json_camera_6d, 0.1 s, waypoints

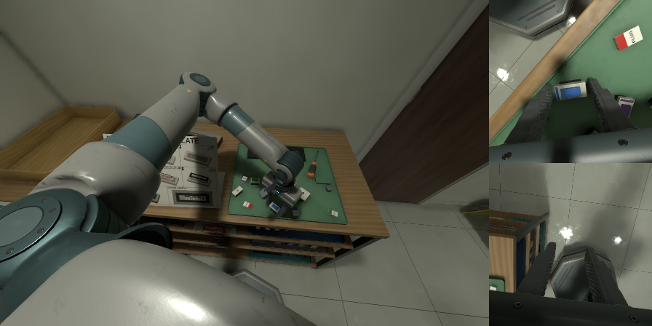R 602 264 331, 0 64 77, -11 76 -63, 44. L 122 176 671, 0 64 77, -72 -53 45, 58. Base. Head 27 50. Camera 666, 0 -64 -77
{"right": {"position": [0.602, 0.264, 0.331], "rotation": [0.993, 0.089, -0.073, -0.115, 0.765, -0.634], "gripper": 0.044}, "left": {"position": [0.122, 0.176, 0.671], "rotation": [-0.692, 0.552, -0.464, -0.721, -0.529, 0.446], "gripper": 0.058}, "base": [0.000, 0.000, 0.000], "head": [0.471, 0.871]}

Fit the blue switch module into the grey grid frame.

{"right": {"position": [0.601, 0.264, 0.331], "rotation": [0.993, 0.089, -0.073, -0.115, 0.765, -0.634], "gripper": 0.044}, "left": {"position": [0.123, 0.177, 0.673], "rotation": [-0.691, 0.556, -0.462, -0.722, -0.528, 0.447], "gripper": 0.058}, "base": [0.000, 0.000, 0.000], "head": [0.458, 0.866]}
